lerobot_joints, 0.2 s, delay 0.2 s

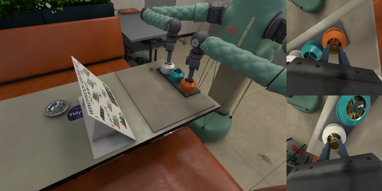R joints 81 54 -80 131 88 -96 130, 578 -182 871, 0 0 -100, 80 59 0, 27. L joints 83 36 -82 122 87 -96 36, 611 38 867, -1 0 -100, 76 65 0, 27. Torso joints 642. Base. Camera 1242 450 1351, -43 -60 -68, -82 57 1
{"right_j1.pos": 81.2, "right_j2.pos": 53.5, "right_j3.pos": -79.8, "right_j4.pos": 130.8, "right_j5.pos": 87.6, "right_j6.pos": -95.8, "right_j7.pos": 130.2, "right_grip.pos": 24, "left_j1.pos": 82.7, "left_j2.pos": 36.1, "left_j3.pos": -82.1, "left_j4.pos": 122.1, "left_j5.pos": 86.7, "left_j6.pos": -96.2, "left_j7.pos": 35.8, "left_grip.pos": 24, "t1.pos": 642.4, "forward.pos": 0.0, "left.pos": 0.0, "turn_left.pos": 0.0}

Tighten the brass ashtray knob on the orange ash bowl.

{"right_j1.pos": 80.7, "right_j2.pos": 53.5, "right_j3.pos": -79.6, "right_j4.pos": 130.8, "right_j5.pos": 87.2, "right_j6.pos": -95.8, "right_j7.pos": 162.9, "right_grip.pos": 38, "left_j1.pos": 83.5, "left_j2.pos": 36.2, "left_j3.pos": -83.3, "left_j4.pos": 122.2, "left_j5.pos": 86.6, "left_j6.pos": -95.3, "left_j7.pos": -17.0, "left_grip.pos": 17, "t1.pos": 643.1, "forward.pos": 0.0, "left.pos": -0.1, "turn_left.pos": 0.0}
